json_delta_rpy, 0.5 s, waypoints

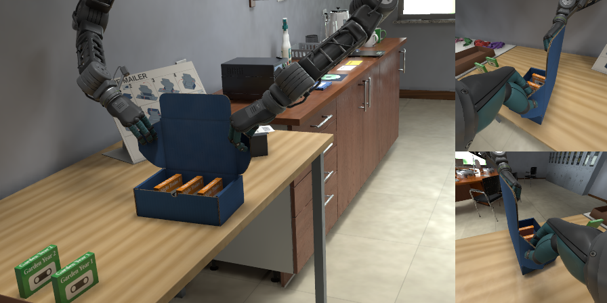R 311 -136 181, -34 36 -87, 73 68 -1, 0, tips 17 41 124, 21 54 126, 5 51 124, -12 48 119. L 349 133 184, -40 -29 -87, -56 83 -1, 0, tips 17 -39 124, 21 -52 125, 4 -49 124, -12 -46 120. Base. Camera 1767 546 644, -90 -29 -31, -28 96 -7

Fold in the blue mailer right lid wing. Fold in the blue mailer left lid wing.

{"right": {"position": {"x": 16.0, "y": 17.7, "z": -0.1}, "rotation": {"roll": -1.7, "pitch": -1.9, "yaw": 40.4}, "thumb": {"thumb_x": 2.0, "thumb_y": 35.8, "thumb_z": -20.9}, "index": {"index_x": -2.0, "index_y": -25.5, "index_z": -14.0}, "middle": {"middle_x": 0.2, "middle_y": -7.7, "middle_z": -4.1}, "ring": {"ring_x": 0.0, "ring_y": -0.2, "ring_z": -0.1}}, "left": {"position": {"x": 11.1, "y": -21.2, "z": 1.3}, "rotation": {"roll": 1.5, "pitch": -2.6, "yaw": -39.8}, "thumb": {"thumb_x": 3.2, "thumb_y": -35.9, "thumb_z": -20.1}, "index": {"index_x": -1.5, "index_y": 23.7, "index_z": -13.1}, "middle": {"middle_x": 1.0, "middle_y": 6.0, "middle_z": -4.0}, "ring": {"ring_x": 0.0, "ring_y": 1.2, "ring_z": -0.2}}, "base": {"forward": 0.1, "left": 0.0, "turn_left": 0.0}}
